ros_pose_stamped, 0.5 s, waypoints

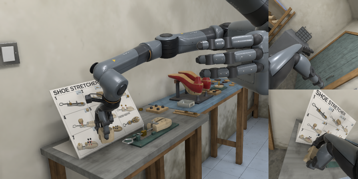R 645 21 117, 4 6 -100, 37 -93 -4, 48, tips 16 13 124, 26 78 125, 6 77 125, -14 43 56. L 375 425 429, 88 -48 -5, -48 -88 1, 96, tips 17 13 122, 29 -106 123, 6 -107 125, -18 -107 121. Base. Camera 532 894 465, -1 -98 -22, -100 3 -6
right_pose: {position: {x: 0.6448, y: 0.0212, z: 0.1174}, orientation: {x: -0.982, y: -0.187, z: -0.023, w: 0.024}}
right_gripper: {position: 0.0483}
right_thumb: {thumb_x: 0.0163, thumb_y: 0.0128, thumb_z: 0.1236}
right_index: {index_x: 0.0264, index_y: 0.0778, index_z: 0.1246}
right_middle: {middle_x: 0.0056, middle_y: 0.0774, middle_z: 0.1248}
right_ring: {ring_x: -0.0136, ring_y: 0.0430, ring_z: 0.0561}
left_pose: {position: {x: 0.3753, y: 0.4247, z: 0.4287}, orientation: {x: 0.705, y: -0.175, z: 0.665, w: 0.174}}
left_gripper: {position: 0.0960}
left_thumb: {thumb_x: 0.0169, thumb_y: 0.0126, thumb_z: 0.1220}
left_index: {index_x: 0.0291, index_y: -0.1060, index_z: 0.1235}
left_middle: {middle_x: 0.0056, middle_y: -0.1069, middle_z: 0.1246}
left_ring: {ring_x: -0.0180, ring_y: -0.1070, ring_z: 0.1210}
base: {forward: 0.0000, left: 0.0000, turn_left: 0.000}

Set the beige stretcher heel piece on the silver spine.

right_pose: {position: {x: 0.6089, y: -0.0235, z: 0.1324}, orientation: {x: -0.989, y: 0.124, z: -0.065, w: 0.041}}
right_gripper: {position: 0.0336}
right_thumb: {thumb_x: 0.0191, thumb_y: 0.0428, thumb_z: 0.1175}
right_index: {index_x: 0.0254, index_y: 0.0633, index_z: 0.1223}
right_middle: {middle_x: 0.0056, middle_y: 0.0617, middle_z: 0.1206}
right_ring: {ring_x: -0.0134, ring_y: 0.0432, ring_z: 0.0561}
left_pose: {position: {x: 0.3751, y: 0.4244, z: 0.4289}, orientation: {x: 0.705, y: -0.175, z: 0.665, w: 0.174}}
